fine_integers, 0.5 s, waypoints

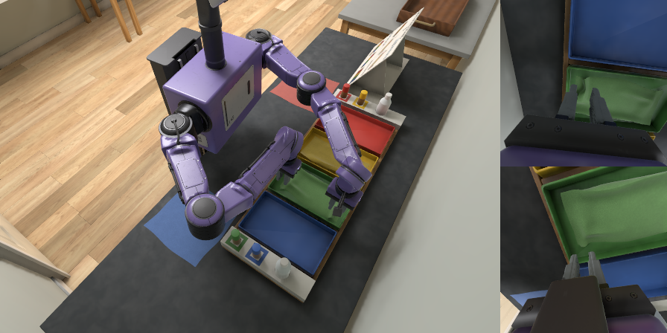R 360 -101 898, 0 0 -100, 99 -14 0, 20. L 566 -119 899, 0 0 -100, -99 14 0, 26. Base. Camera 555 -632 1800, -30 48 -83, 87 50 -3
36034,-10145,89769,-23638,-20624,-13,2047,56648,-11932,89868,20581,-23696,55,2629,0,0,0

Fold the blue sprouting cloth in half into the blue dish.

36011,-10135,91345,-23558,-20743,57,2047,56624,-11906,91481,20677,-23549,57,2629,15,0,-1
